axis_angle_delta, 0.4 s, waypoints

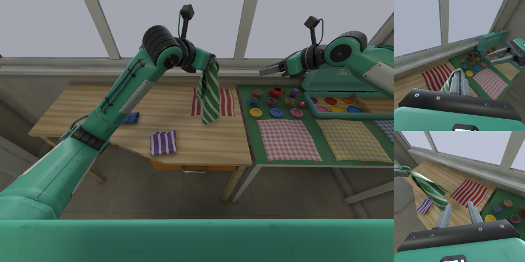R 650 -253 1082, 55 58 -60, 70 -72 -6, 41. L 639 -48 1126, 65 -60 -47, -68 -73 -1, 2. Base. Head 0 52. Camera 131 -2 1394, 61 0 -79, 0 -100 0

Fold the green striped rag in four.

right position: -0.8 -1.3 -4.8; rotation: 0.53 -0.58 0.62 11.2
left position: 0.3 0.8 0.5; rotation: 0.60 0.68 -0.43 6.1; gripper: 0.2
base: 0.0 0.0 0.0
